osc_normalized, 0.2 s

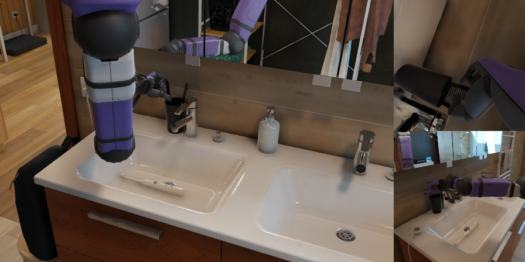R -200 611 1004, 63 61 -48, -71 71 -3, 8, tips 17 27 105, 18 67 105, 7 33 70, -8 28 65, -17 31 57. Base. Camera 437 -610 1626, -35 80 -49, 92 40 1

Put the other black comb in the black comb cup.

[0.000, 0.000, 0.000, 0.000, 0.000, 0.000, 1.00, 0.001, -0.043, 0.019, -0.007, 0.043, 0.021, 0.000, 0.000, 0.000, 0.000, 0.000, 0.000, 0.001, -0.001, -0.009, 0.000, 0.000, 0.000]
